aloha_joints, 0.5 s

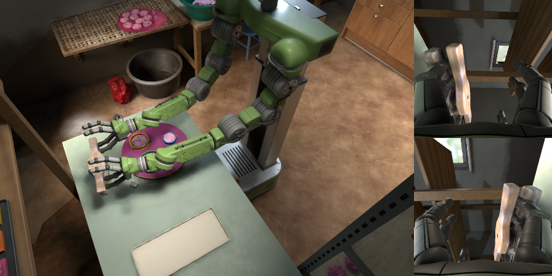R joints -20 19 35 51 113 31 48, 818 -34 180, 100 -5 0, 0 0 -100, 108, tips 18 -62 147, 18 63 147, -18 62 147, -18 -63 147. L joints 0 13 59 25 68 -17 121, 842 139 181, 97 -23 0, 0 0 100, 108, tips 19 62 147, 18 -63 147, -18 -63 147, -18 62 147. Torso joints 582. Base. Camera 731 765 1071, -29 -52 -80, -87 49 0
[-0.004, 0.219, 1.032, 0.433, 1.190, -0.288, 2.110, 0.86, 0.019, 0.062, 0.147, 0.018, -0.063, 0.147, -0.018, -0.063, 0.147, -0.018, 0.062, 0.147, -0.349, 0.329, 0.614, 0.889, 1.976, 0.549, 0.830, 0.86, 0.018, -0.062, 0.147, 0.018, 0.063, 0.147, -0.018, 0.062, 0.147, -0.018, -0.063, 0.147, 0.582, 0.000, 0.000, 0.000]

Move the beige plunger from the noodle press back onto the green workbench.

[-0.004, 0.229, 1.033, 0.423, 1.187, -0.288, 2.113, 0.25, 0.019, 0.030, 0.147, 0.018, -0.015, 0.143, -0.018, -0.014, 0.143, -0.018, 0.014, 0.143, -0.348, 0.336, 0.615, 0.883, 1.979, 0.548, 0.827, 0.24, 0.018, -0.029, 0.146, 0.018, 0.013, 0.142, -0.018, 0.013, 0.142, -0.018, -0.014, 0.142, 0.582, 0.000, 0.000, 0.000]
